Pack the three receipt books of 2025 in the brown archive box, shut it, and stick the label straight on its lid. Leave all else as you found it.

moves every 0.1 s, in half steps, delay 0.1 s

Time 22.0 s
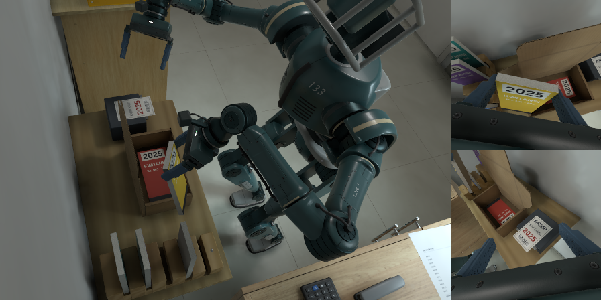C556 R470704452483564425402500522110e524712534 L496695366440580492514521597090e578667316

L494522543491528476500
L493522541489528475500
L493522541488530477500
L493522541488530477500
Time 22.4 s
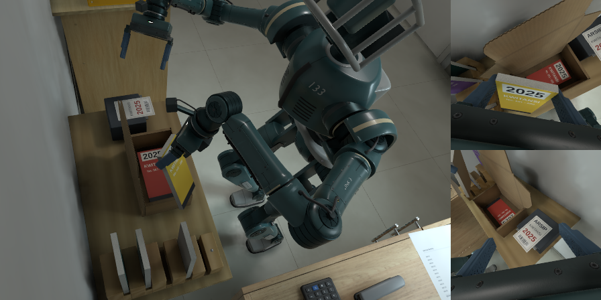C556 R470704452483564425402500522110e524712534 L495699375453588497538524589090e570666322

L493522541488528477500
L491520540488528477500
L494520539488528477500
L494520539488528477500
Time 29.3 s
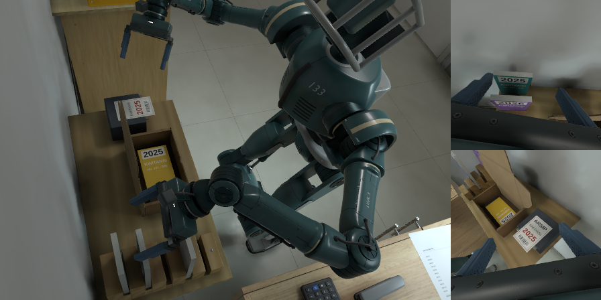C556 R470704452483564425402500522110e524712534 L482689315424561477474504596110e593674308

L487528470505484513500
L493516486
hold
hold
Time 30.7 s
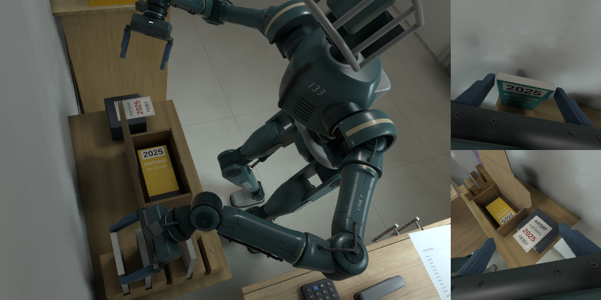C556 R470704452483564425402500522110e524712534 L474702309423558473467500594103e590681309

hold
hold
L502500501500500500480
hold
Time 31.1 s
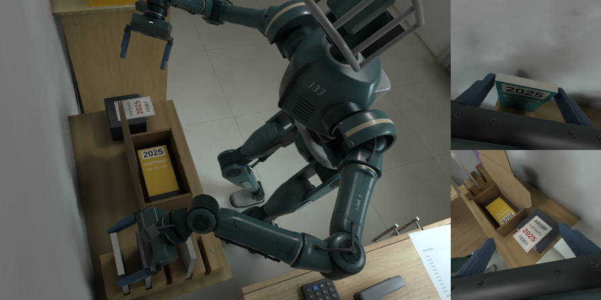C556 R470704452483564425402500522110e524712534 L474703309423557473467500594099e589681309

hold
hold
hold
L499500502500500500492
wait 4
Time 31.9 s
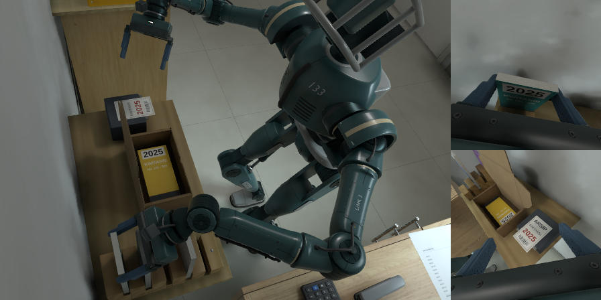C556 R470704452483564425402500522110e524712534 L474703309423557473467500594090e589681309

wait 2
L499484502
L499462502
L500426500
L500402500e490458507
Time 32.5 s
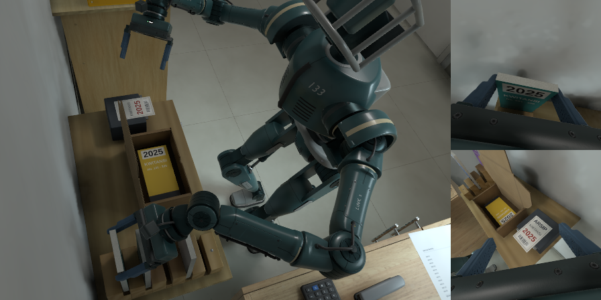C556 R470704452483564425402500522110e524712534 L473696309423558473467500594090e588678310

L500388500
L500390500
L500390500
L503392503
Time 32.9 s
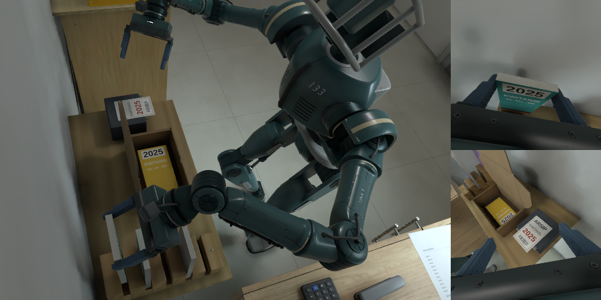C556 R470704452483564425402500522110e524712534 L473673309423558473467500594090e585669312

L516408524497506497500
L530430546495512491500
L546462570493518486500
L554492587490522483500
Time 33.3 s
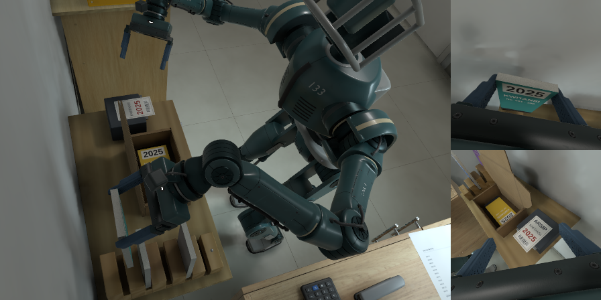C556 R470704452483564425402500522110e524712534 L479658318424561477475505597090e584662314

L559510595489526480500
L558514597490526478500e513484499
L552518595491528476500
L543524591489528475500
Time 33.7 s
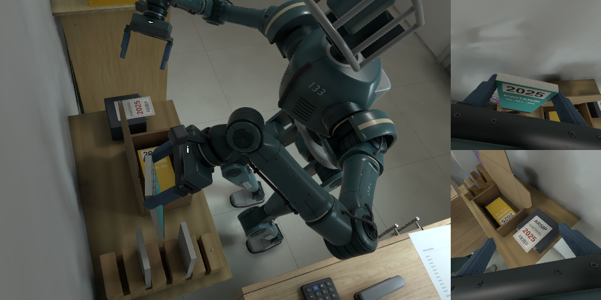C556 R470704452483564425402500522110e524712534 L491661337431571486494514599090e586659314

L531532583488528477500
L523536578490528478500
L512542568491528476500
L503546563489528475500
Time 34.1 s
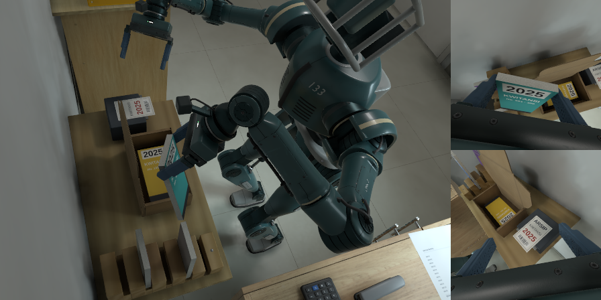C556 R470704452483564425402500522110e524712534 L496668353441581493517521596090e582657317

L496550559488528477500
L493550556490528478500
L492550553491528476500
L492550553489528475500
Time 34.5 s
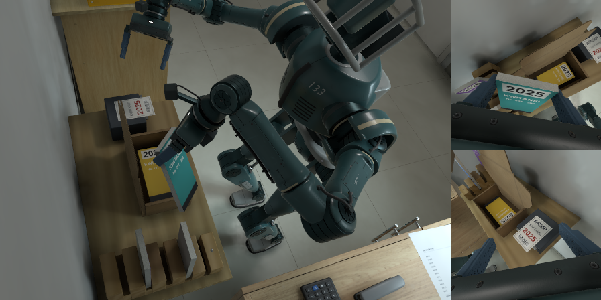C556 R470704452483564425402500522110e524712534 L495678365454589497540523589090e573658322

L493550556488528477500
L494550554488528477500
L495548552490526478500
L492548553490528478500
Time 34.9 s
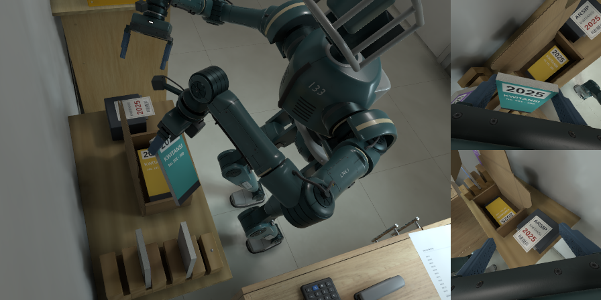C556 R470704452483564425402500522110e524712534 L493689376469595497560522577090e564659330

L494550554488528477500
L495548552488528477500
L493548551488526477500
L493548551490526478500
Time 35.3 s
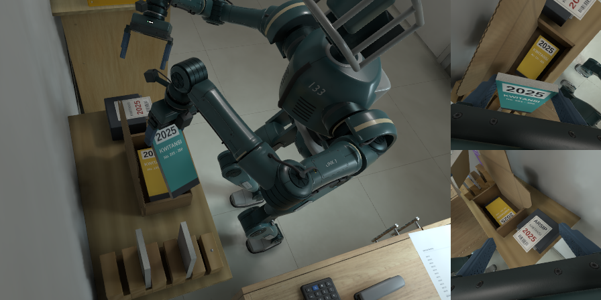C556 R470704452483564425402500522110e524712534 L492699387484599494577516561090e555662341

L495548552490528478500
L495548550488528477500
L493546551488528477500
L493544547489526480500
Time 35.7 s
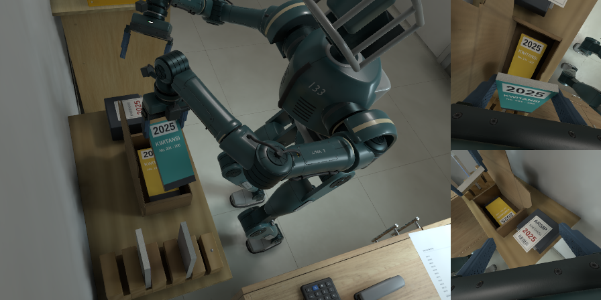C556 R470704452483564425402500522110e524712534 L491709398499599488590506543090e547665355

L495534537491520485500
L497522523493514490500
L499510513
L500502504499502497500
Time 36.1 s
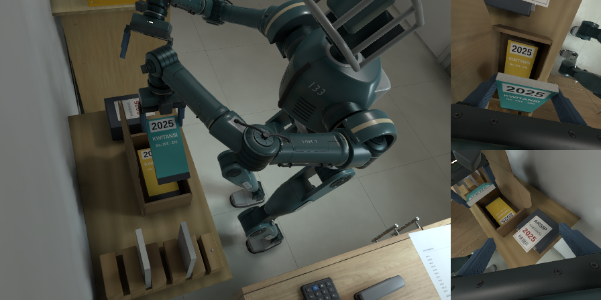C556 R470704452483564425402500522110e524712534 L490715404505598484594500533090e544668364

hold
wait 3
L499498497
hold
hold
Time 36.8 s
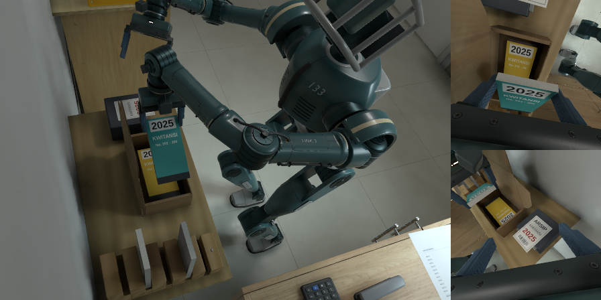C556 R470704452483564425402500522110e524712534 L490714404506598484594500533090e543668364

hold
L495516496
L489538491
L480568485
L477586483
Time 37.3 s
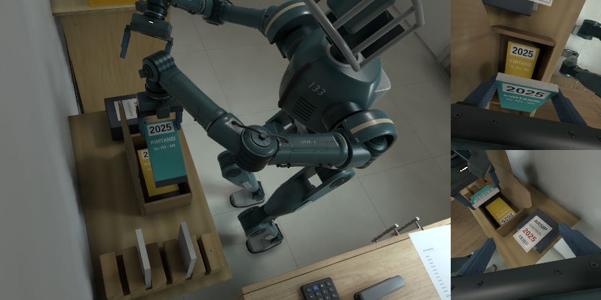C556 R470704452483564425402500522110e524712534 L488722402506598484594500533090e543671364

L480588491
L486578503
L490566513
L493558516
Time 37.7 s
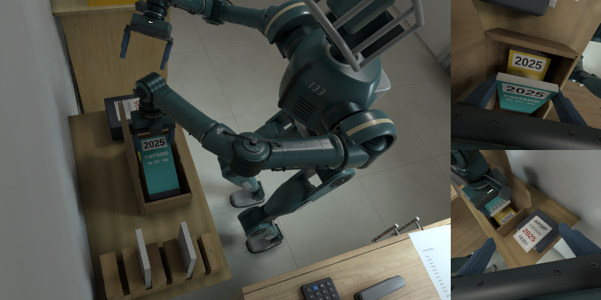C556 R470704452483564425402500522110e524712534 L484738402507598483594499533090e541680367

L496554514
L497546507
L498540505
L498534504502500501510
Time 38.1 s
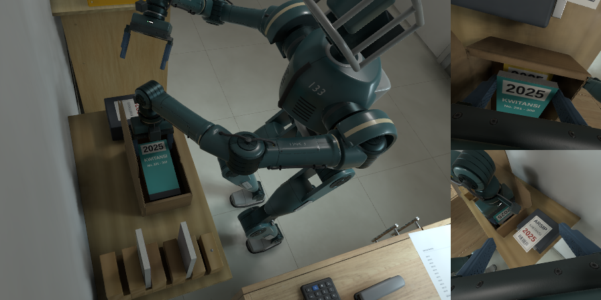C556 R470704452483564425402500522110e524712534 L484748404507598483594499533090e541685370

L499522502502500501509
hold
hold
hold
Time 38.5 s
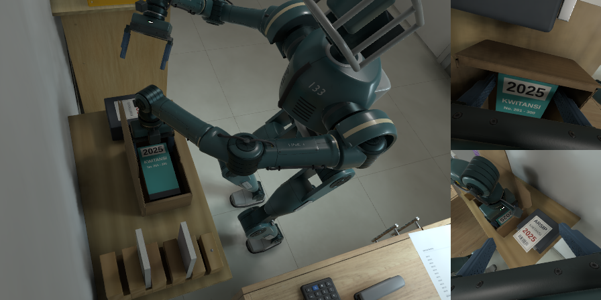C556 R470704452483564425402500522110e524712534 L484751404506598483594499533099e541687370

hold
L499482502
L500462500
L503432499502500501500
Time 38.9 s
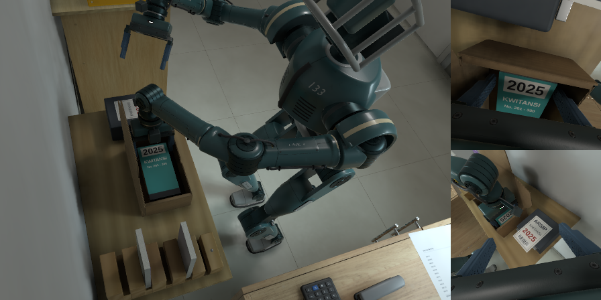C556 R470704452483564425402500522110e524712534 L484747404506598483594499533099e541685370

R501500498500498500460 L505410493504500502460
R500500491504496500460 L510402476507500503460
R498498484511492500460 L515410456511500505460
R496496470517486501500 L518414444515500505460
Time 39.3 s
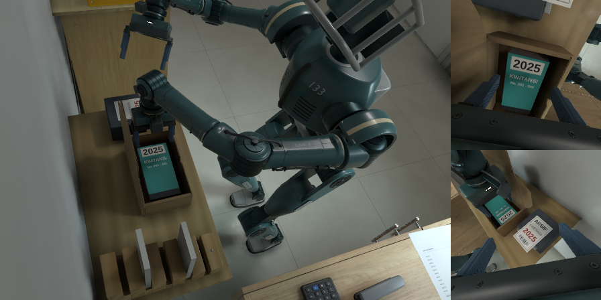C556 R470704450486567427402500519110e522712531 L486729399504599488594500533079e543675360

R494496458523480501500 L521416442515500505460
R495496452527476503500 L521416442517500505466
R495496452529476504460 L520418439517500505500
R494494454528476501460 L517424431517500505500
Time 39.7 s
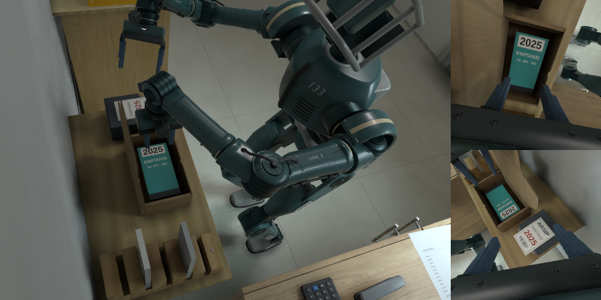C556 R468703441495579438400496502085e512705518 L490711387499600500594500533043e551669344

R494494454528476501460 L515436421517500505500
R494494454528476501460e468450429 L509454410517500505500
R494494454529476504500e473440436 L503470403517500505500
R494494454529476504500e478432436 L497486398517500505500
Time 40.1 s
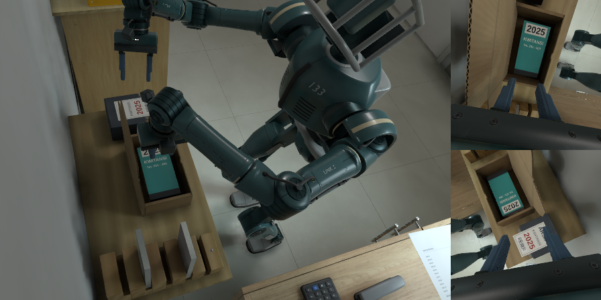C556 R467702431504590456401497484049e504694504 L492700369495599513594500533036e560667332

R491494455528476501500e484428432 L492500398515500505500
R481500454525478502500e489430430 L484508401514500504500
R468506458521482503500e496442424 L477514413512500503500e506510492
R463514469513490501500e503468438 L471518441
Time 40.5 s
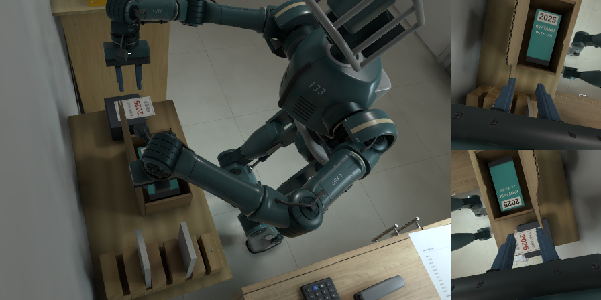C556 R463702422508596474405500468036e502680489 L489701349492597524594499533036e564670326

R466516483 L469516471502500501500
R476512494 L479510493
hold
hold
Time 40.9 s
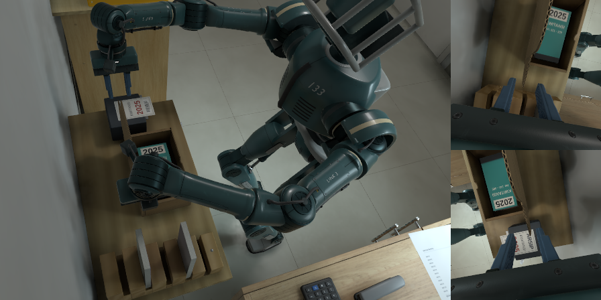C556 R459704419509597476406500467036e503678482 L484704345492597525595499533036e561671329

L500500500
R499502502 L497502501
R501510498 L497510503
R502522495 L498522505
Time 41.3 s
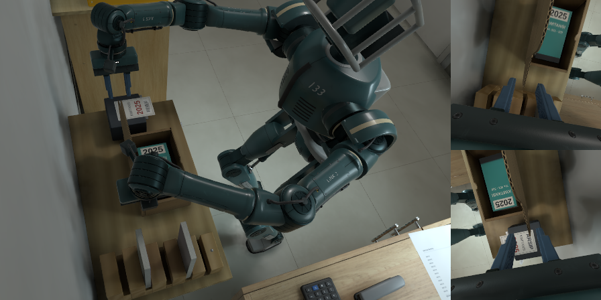C556 R459704419509597476406500467036e503679483 L484704346492597524594500533036e561671330

R504538491 L498536510
R503546488 L495546511
R503540488 L495542511
R504530491 L497530507
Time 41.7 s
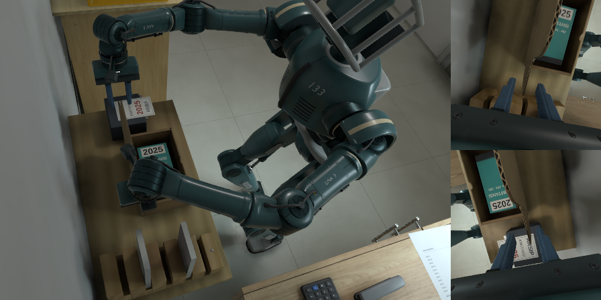C556 R459713417509597476406500467036e502683483 L483713348492597524594499533036e561675329

L498516504
R500506500
L500500500
R500500500500500500464 L500498500500500500464
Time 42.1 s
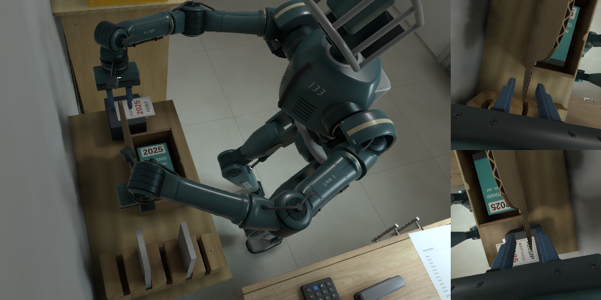C556 R459715417509597476406500467036e502685483 L483715348492597524594500533036e561676329

hold
hold
hold
hold
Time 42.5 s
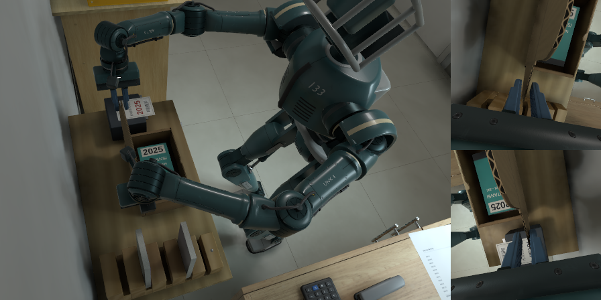C556 R459714417509597476406500467006e502684483 L483714348492597524594499533007e561676329

hold
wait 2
L502500501
R503500499500506500500 L502500501500494500500
R506500501500514500500 L505500504500486500500
